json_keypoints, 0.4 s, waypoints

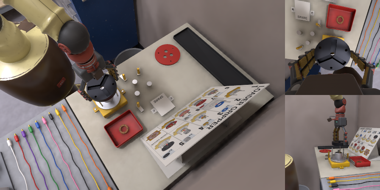R 531 6 160, 1 -1 -100, -27 -96 1, 119. Base. Camera 851 -189 784, -23 35 -91, 89 45 -5
{"arm": {"points": [529.5, 7.7, 280.3, 549.6, 73.2, 159.8, 512.7, -60.6, 160.9]}, "base": [0.0, 0.0, 0.000]}

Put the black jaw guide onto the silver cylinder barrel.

{"arm": {"points": [522.3, 12.9, 256.1, 543.7, 73.6, 136.3, 503.2, -47.8, 135.9]}, "base": [0.0, 0.1, 0.000]}
